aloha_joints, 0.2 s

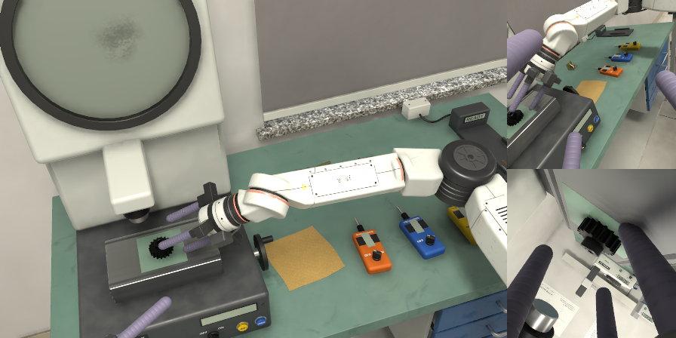R joints 107 49 79 91 65 43 -71, 837 -178 226, 78 35 -52, -47 -21 -86, 71. L joints 143 37 31 88 65 -88 98, 607 78 379, -15 -98 -12, -99 16 -6, 116. Torso joints 654. Camera 285 349 1048, 40 -63 -66, -87 -48 -7
[2.488, 0.642, 0.542, 1.536, 1.127, -1.528, 1.719, 1.00, 1.872, 0.847, 1.379, 1.588, 1.128, 0.745, -1.235, 0.61, 0.654]

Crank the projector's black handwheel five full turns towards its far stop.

[2.487, 0.641, 0.542, 1.534, 1.127, -1.528, 1.719, 1.00, 1.828, 0.968, 1.408, 1.716, 1.022, 0.622, -1.090, 0.61, 0.654]
